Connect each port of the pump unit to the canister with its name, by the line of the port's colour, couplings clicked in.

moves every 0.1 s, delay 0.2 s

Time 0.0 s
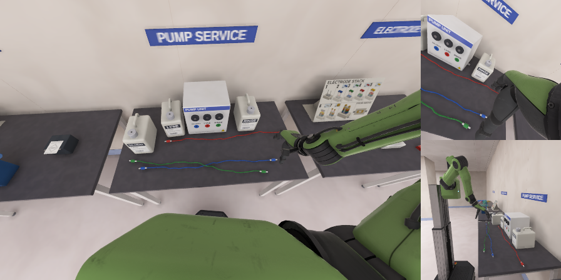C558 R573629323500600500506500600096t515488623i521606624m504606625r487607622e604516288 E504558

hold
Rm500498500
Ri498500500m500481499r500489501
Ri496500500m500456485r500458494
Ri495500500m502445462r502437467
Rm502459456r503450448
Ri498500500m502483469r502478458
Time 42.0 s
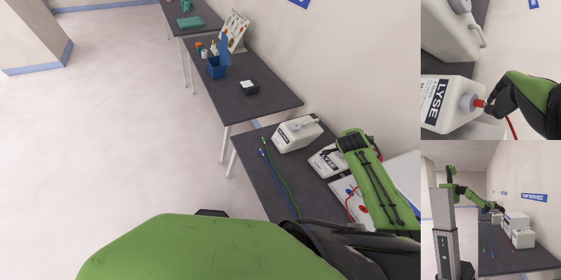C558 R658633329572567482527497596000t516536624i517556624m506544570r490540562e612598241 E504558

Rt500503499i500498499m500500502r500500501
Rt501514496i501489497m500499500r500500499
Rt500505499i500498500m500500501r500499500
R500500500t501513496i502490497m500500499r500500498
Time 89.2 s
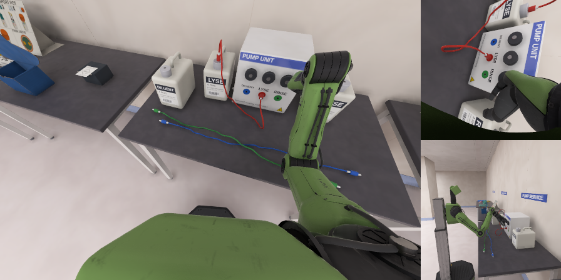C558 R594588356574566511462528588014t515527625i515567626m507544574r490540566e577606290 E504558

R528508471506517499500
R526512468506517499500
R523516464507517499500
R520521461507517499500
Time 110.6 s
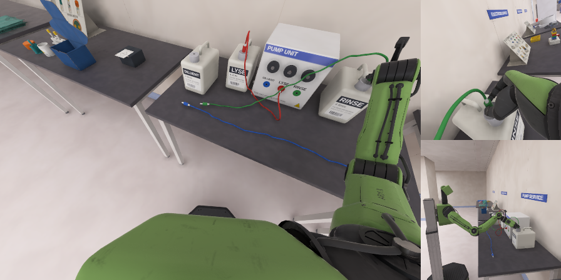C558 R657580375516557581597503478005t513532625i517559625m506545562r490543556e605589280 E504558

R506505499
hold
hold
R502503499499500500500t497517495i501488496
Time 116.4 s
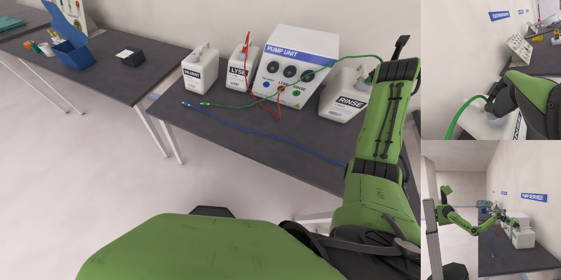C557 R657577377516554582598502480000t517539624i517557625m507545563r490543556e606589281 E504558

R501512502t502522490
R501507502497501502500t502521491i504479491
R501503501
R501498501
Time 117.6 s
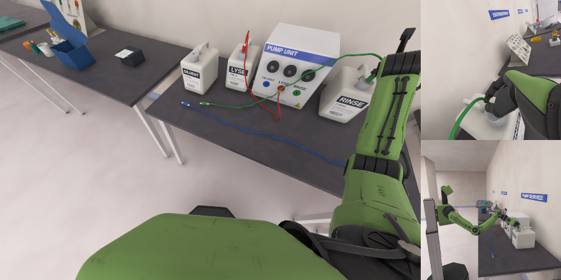C558 R656576376516558580598504478000t514540623i524552624m507545563r490543556e604587282 E504558

Rt505511497i500492497m500500499
Rt506509498i501493498
R500504499t506504499i500499499m500500502r500499503
R500506499t505494500i499507500m500499507r500499505
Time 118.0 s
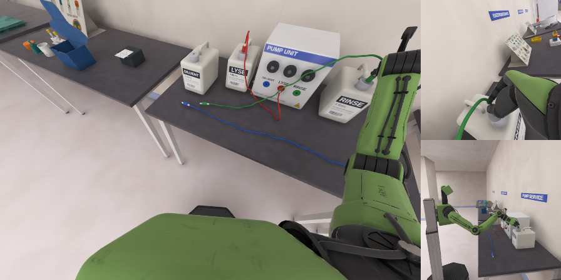C558 R656575376516557581598504478000t510539624i517554625m507545562r490543555e604587282 E504558

Rt505489501i498512501m499499511r500497508
Rt502488501i498511501r500499506
Rr500499505
R499498498t500497500m500500502r500499503
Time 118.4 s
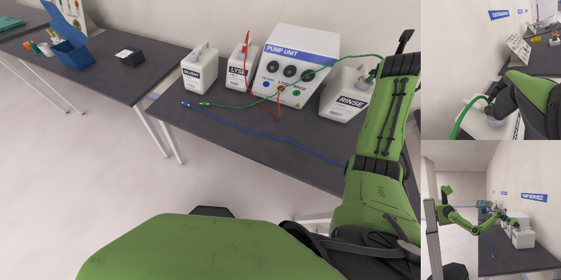C558 R656577376516557580598504478010t515529624i516565625m506544572r490541563e604587282 E504558

R498494492500501499500i500501500r500499502
R497489486499502498500
R496484480499503498500
R497481475498505498500
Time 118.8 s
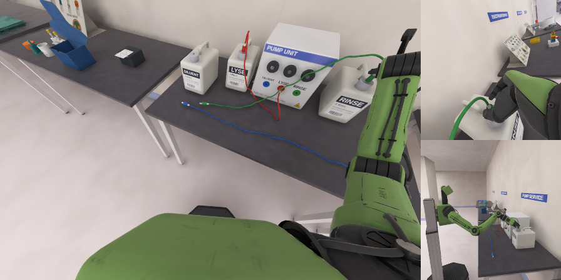C558 R655574373518557580597502477014t515526624i515567625m506544574r490540566e606587280 E504558

R504482469495507497500
R513488466492508497500
R519501469490508498500
R521513476489507501500
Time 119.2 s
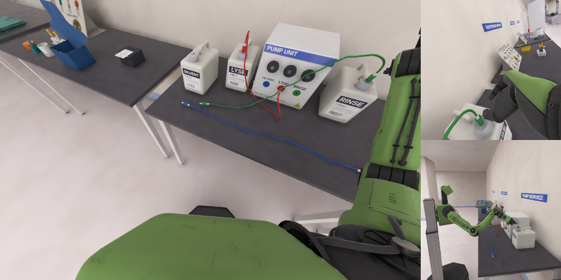C558 R658567360528562574595496468014t515526624i515567625m506544574r490540566e611585274 E504558

R515520487490505503500
R506519495492502504500
R501512498
R500504499498500501500
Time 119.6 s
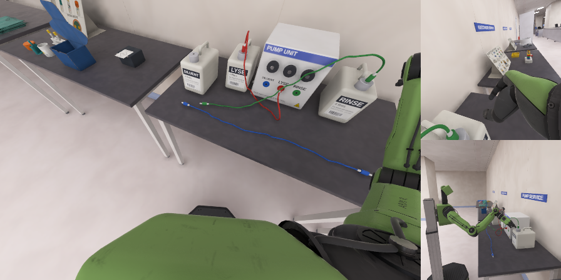C558 R664574353530572562592494462014t515526624i515567625m506544574r490540566e612584272 E504558

hold
hold
hold
R500496500
R500492500e500492500
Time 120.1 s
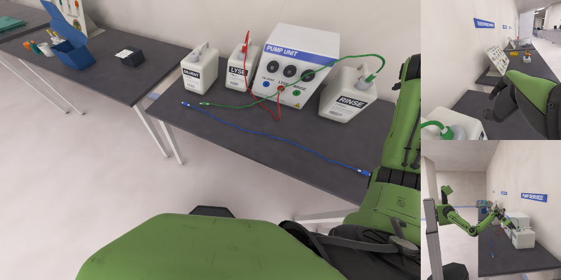C558 R664576352530574561592494462014t515526624i515567625m506544574r490540566e612584272 E504558

R500487500e500486499
R499482500e500482499
R499479500e500480500
R500475500e500478501
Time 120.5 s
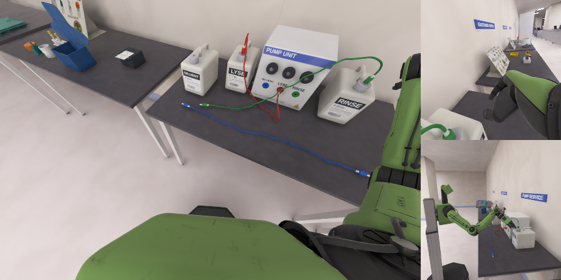C558 R664575352530574561592494462014t515526624i515567625m506544574r490540566e612583272 E504558

R500474500e500478502
R500478500e500480500
R499481500e500481499
R499481500e500480499
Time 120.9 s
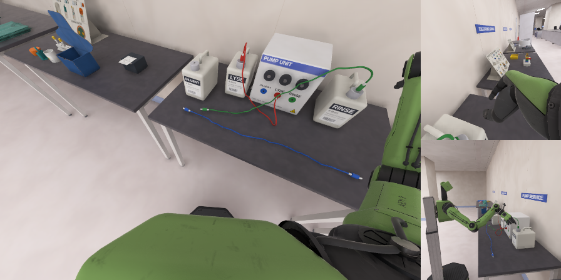C558 R664573352530574561592494462014t515526624i515567625m506544574r490540566e612582273 E504558

R500477500e500478500
R500478500e500479500
R500479500e500480500
R500481500e500481499
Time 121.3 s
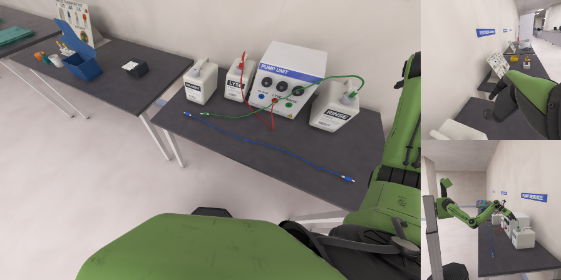C558 R664574352530574561592494462014t515526624i515567625m506544574r490540566e612582273 E504558

R500480500e500480500
R499480500e500480499
R499479500e500479499
R499478500e500478500
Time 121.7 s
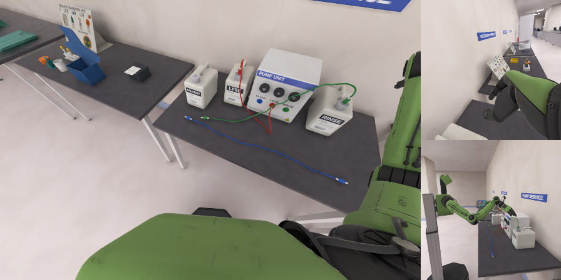C558 R664574352530574561592494462014t515526624i515567625m506544574r490540566e612582273 E504558

R500478500e500478500
R500478500e500479500
R500479500e500480500
R500480500e500481500
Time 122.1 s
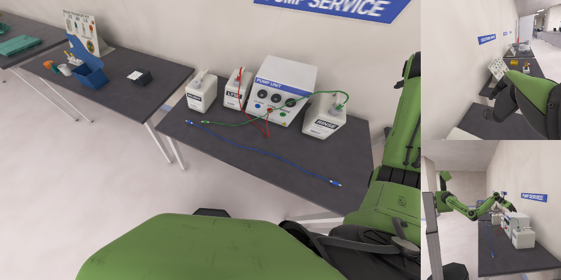C558 R664574352530574561592494462014t515526624i515567625m506544574r490540566e612582273 E504558

R500481500e500481499
R500481500e500481499
R499481500e500481499
R499483500e500482499
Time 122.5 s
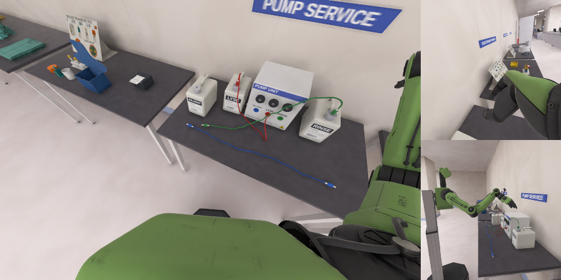C558 R664574352530574561592494462014t515526624i515567625m506544574r490540566e612582273 E504558

R499488500e500484498
R500493500e500491498
hold
hold
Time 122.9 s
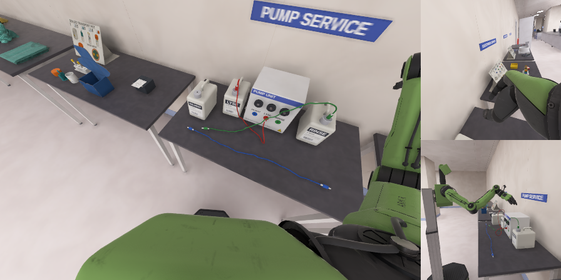C558 R664576352530574561592494462014t515526624i515567625m506544574r490540566e612584272 E504558

hold
hold
hold
B500500501
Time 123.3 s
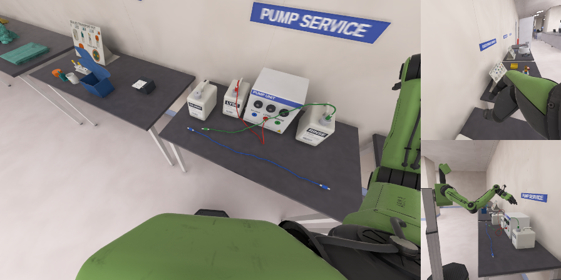C558 R664575352530574561592494462014t515526624i515567625m506544574r490540566e612584272 E504558

B500500507
B500500516
B500500526
R498500502 B500500534
B500500543
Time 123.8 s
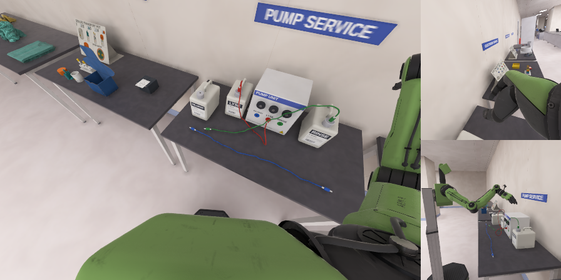C558 R664575352530574561592494462014t515526624i515567625m506544574r490540566e612584273 E504558

B500500550
R499499500 B500500557
B500500564
R498499501 B500500569
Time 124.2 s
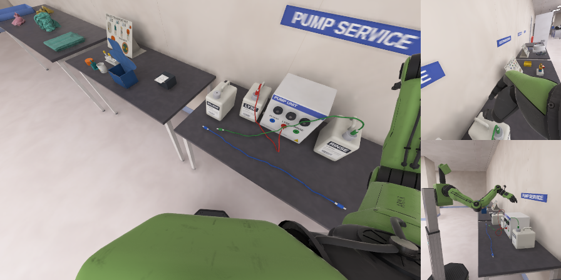C558 R664576353529574561592494462014t515526624i515567625m506544574r490540566e612584273 E504558

B500500573
B500500577
B500500579
B500500581
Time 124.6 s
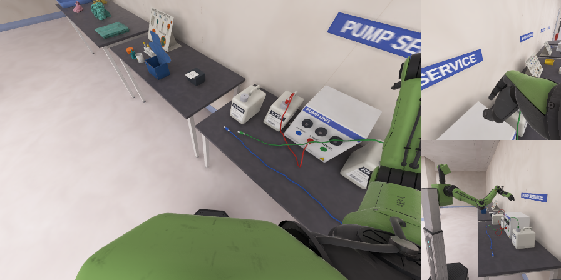C558 R664575353529574561592494462014t515526624i515567625m506544574r490540566e612584273 E504558

B500500581
B501500581
B501500579
B500500576
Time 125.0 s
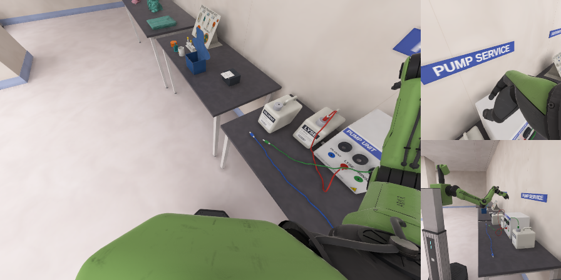C558 R664575353529574561592494462014t515526624i515567625m506544574r490540566e613584269 E504558

B500500572
B500500567
B500500561
B500500554
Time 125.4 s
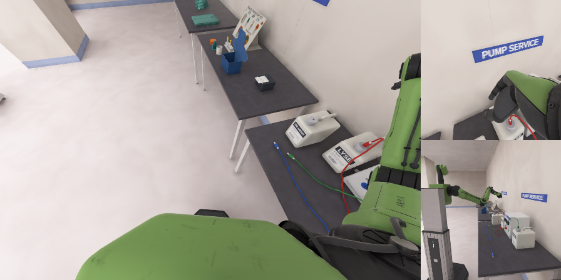C558 R664575353529574561592494462014t515526624i515567625m506544574r490540566e612584273 E504558

B500500547
R501500500 B500500539
B500500530
R500499499 B500500521
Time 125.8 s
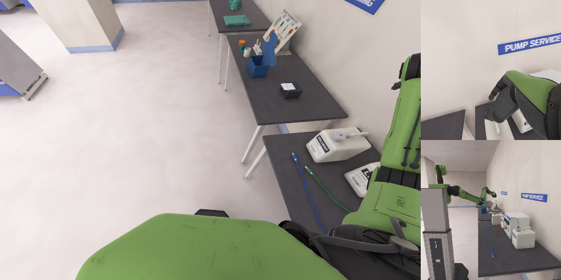C558 R664575353530574561592494462014t515526624i515567625m506544574r490540566e612584272 E504558

R500499499 B500500512
R501500499
hold
hold
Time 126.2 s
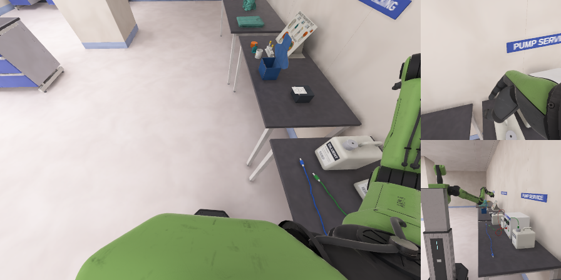C558 R664575352530574561592494462014t515526624i515567625m506544574r490540566e612584272 E504558

hold
hold
R497511502499499499500
R495524503499497498500
R494535503499496497500
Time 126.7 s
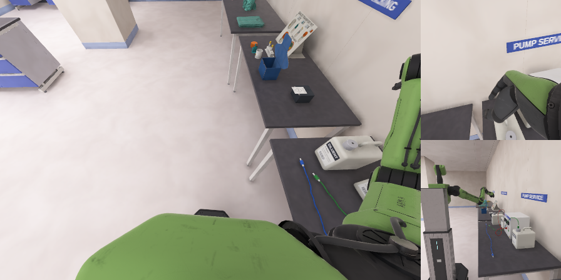C558 R664576352530574561592494462014t515526624i515567625m506544574r490540566e612585272 E504558

R493540503499495497500
R490545502499494498500
R488549500499493498500
R487552497499492499500
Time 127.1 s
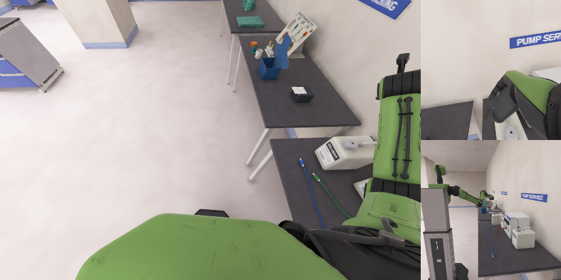C558 R661592354528574561594490469014t515526624i515567625m506544574r490540566e611592264 E504558

R487552494499491499500
R487552492499490500500
R486551490499490500500
R485550488499490501500
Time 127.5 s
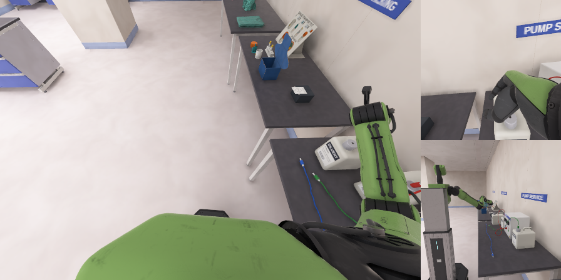C558 R656614351522574564597487481014t515526624i515567625m506544574r490540566e610599252 E504558

R485549485499489502500
R484549482500489503500
R484548480500489503500
R484547477499489504500
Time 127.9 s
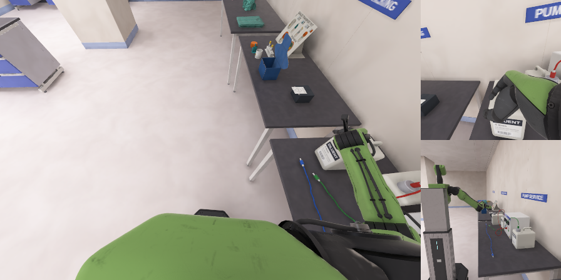C558 R649636345511575565599489497014t515526624i515567625m506544574r490540566e609602239 E504558

R485545475499489504500
R488544472499490504500
R491543468499490505500
R496541465500490505500
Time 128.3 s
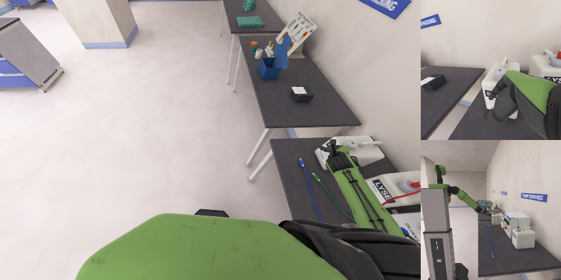C558 R643656335496576565599494513014t515526624i515567625m506544574r490540566e608604229 E504558

R501539463500491504500
R507534462500492503500
R511529463500493503500
R512522467501494502500
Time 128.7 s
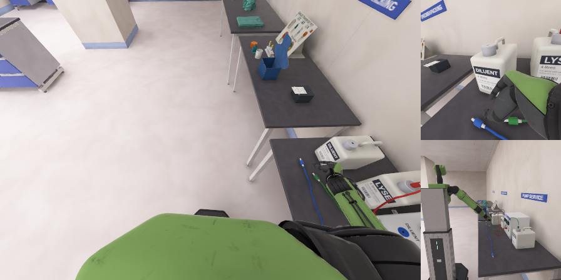C558 R642673320482575563596501527014t515526624i515567625m506544574r490540566e606603221 E504558

R512517471501495501500
R511511476
R508507482500498500500
R504504491
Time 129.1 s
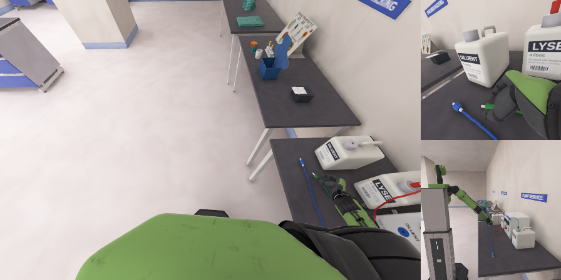C558 R647683306475574562594503535014t515526624i515567625m506544574r490540566e606603218 E504558

R501502497
hold
R500499500
R500499501
